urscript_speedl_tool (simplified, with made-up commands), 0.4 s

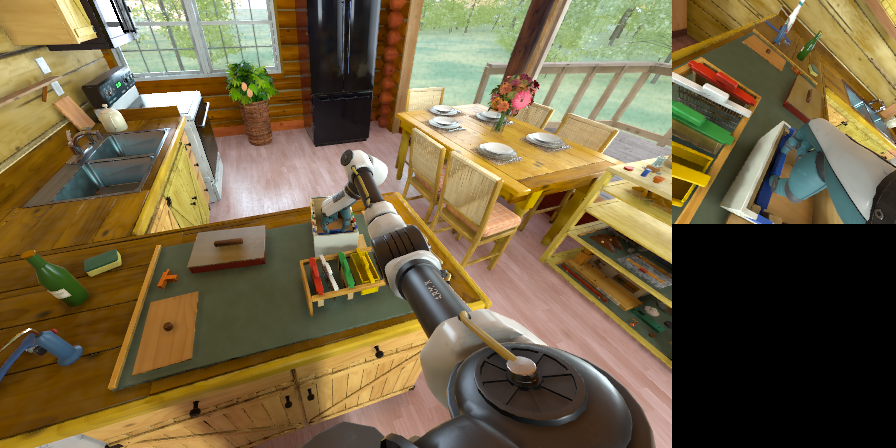R -2 560 622, 0 100 2, -99 0 -15, 22, tips 15 21 124, 14 70 125, 6 45 63, -10 43 56, -22 42 51. Base. Head -36 40. Camera 1518, 0 65 76, 100 0 0

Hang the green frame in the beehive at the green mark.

speedl(in_tool([-0.001, 0.000, -0.001, 0.00, 0.00, 0.00]), a=5)
rq_move(178)
set_thumb([0.000, -0.007, 0.000])
set_index([0.000, 0.015, 0.001])
set_middle([0.000, -0.002, 0.014])
set_ring([0.000, -0.006, 0.016])
set_little([-0.001, -0.003, 0.010])
set_base([0.000, 0.000, 0.000])
set_head([0.00, 0.00])
